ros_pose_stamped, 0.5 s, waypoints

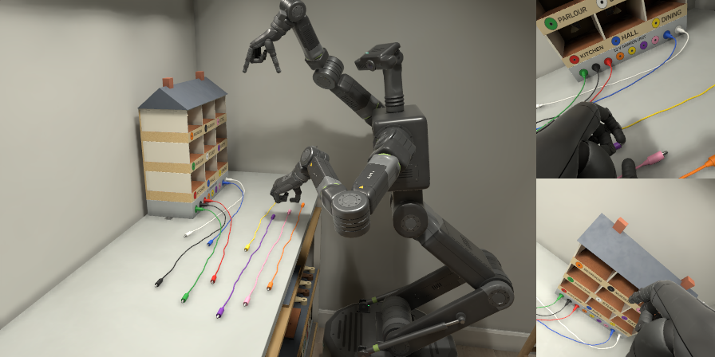R 497 83 498, 0 0 -100, 100 0 0, 72, tips 15 -12 123, 15 106 124, 6 44 74, -10 40 66, -21 39 60. L 394 166 53, -1 -31 -95, -100 4 0, 10, tips 17 -29 107, 18 -65 108, 6 -44 74, -10 -40 66, -22 -40 59. Base. Camera 156 1629 602, 19 -94 -30, -98 -20 -1
right_pose: {position: {x: 0.4966, y: 0.0834, z: 0.4976}, orientation: {x: -0.707, y: -0.707, z: 0.002, w: 0.001}}
right_gripper: {position: 0.0719}
right_thumb: {thumb_x: 0.0151, thumb_y: -0.0123, thumb_z: 0.1230}
right_index: {index_x: 0.0153, index_y: 0.1055, index_z: 0.1238}
right_middle: {middle_x: 0.0060, middle_y: 0.0438, middle_z: 0.0744}
right_ring: {ring_x: -0.0097, ring_y: 0.0402, ring_z: 0.0662}
right_little: {little_x: -0.0214, little_y: 0.0392, little_z: 0.0599}
left_pose: {position: {x: 0.3936, y: 0.1663, z: 0.0527}, orientation: {x: 0.684, y: -0.713, z: 0.108, w: 0.113}}
left_gripper: {position: 0.0105}
left_thumb: {thumb_x: 0.0173, thumb_y: -0.0290, thumb_z: 0.1066}
left_index: {index_x: 0.0176, index_y: -0.0654, index_z: 0.1078}
left_middle: {middle_x: 0.0063, middle_y: -0.0436, middle_z: 0.0739}
left_ring: {ring_x: -0.0099, ring_y: -0.0401, ring_z: 0.0659}
left_little: {little_x: -0.0218, little_y: -0.0396, little_z: 0.0595}
base: {forward: 0.0000, left: 0.0000, turn_left: 0.000}

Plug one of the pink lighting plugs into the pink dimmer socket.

right_pose: {position: {x: 0.4973, y: 0.0832, z: 0.4973}, orientation: {x: -0.707, y: -0.707, z: 0.002, w: 0.002}}
right_thumb: {thumb_x: 0.0149, thumb_y: -0.0120, thumb_z: 0.1231}
right_index: {index_x: 0.0154, index_y: 0.1056, index_z: 0.1241}
right_middle: {middle_x: 0.0059, middle_y: 0.0437, middle_z: 0.0749}
right_ring: {ring_x: -0.0098, ring_y: 0.0404, ring_z: 0.0663}
right_little: {little_x: -0.0210, little_y: 0.0394, little_z: 0.0604}
left_pose: {position: {x: 0.3892, y: 0.1386, z: -0.0041}, orientation: {x: 0.698, y: -0.699, z: 0.107, w: 0.112}}
left_gripper: {position: 0.0109}
left_thumb: {thumb_x: 0.0171, thumb_y: -0.0289, thumb_z: 0.1066}
left_index: {index_x: 0.0169, index_y: -0.0657, index_z: 0.1079}
left_middle: {middle_x: 0.0062, middle_y: -0.0438, middle_z: 0.0737}
left_ring: {ring_x: -0.0099, ring_y: -0.0401, ring_z: 0.0658}
left_little: {little_x: -0.0216, little_y: -0.0396, little_z: 0.0596}
base: {forward: 0.0002, left: -0.0001, turn_left: 0.000}
